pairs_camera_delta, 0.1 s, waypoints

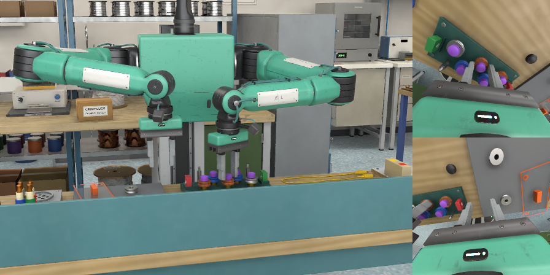R -121 65 1458, 1 97 23, -98 5 -20, 43. L 61 102 1510, 0 97 23, -79 15 -60, 34. Base. Camera 500, 0 -97 -23

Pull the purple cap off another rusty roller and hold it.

R: position x=+0 y=+0 z=+0 rotation rx=+0.0 ry=-0.1 rz=+0.1 | L: position x=+0 y=+0 z=+0 rotation rx=+0.0 ry=+0.0 rz=+0.0 grip=-34 | base forward=+0 left=+0 turn_left=+0.0
